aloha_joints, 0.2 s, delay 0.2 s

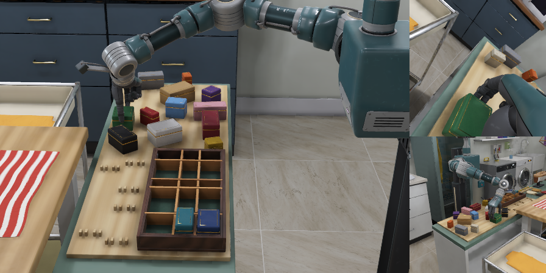R joints 97 28 -120 61 77 -89 122, 665 -287 858, -1 0 -100, 3 -100 0, 65, tips 15 5 124, 24 84 126, 6 86 125, -10 40 66, -22 39 60. Torso joints 630. Base. Camera 411 1326 1647, 1 -88 -47, -100 -2 1
[1.691, 0.481, -2.093, 1.057, 1.343, -1.558, 2.131, 0.68, 0.015, 0.005, 0.124, 0.024, 0.084, 0.126, 0.006, 0.086, 0.125, -0.010, 0.040, 0.066, -0.022, 0.039, 0.060, 0.630, 0.000, 0.000, 0.000]

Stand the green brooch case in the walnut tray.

[1.691, 0.481, -2.093, 1.057, 1.343, -1.558, 2.131, 0.50, 0.016, 0.022, 0.124, 0.023, 0.076, 0.125, 0.006, 0.076, 0.124, -0.010, 0.040, 0.061, -0.020, 0.039, 0.056, 0.630, 0.000, 0.000, 0.000]
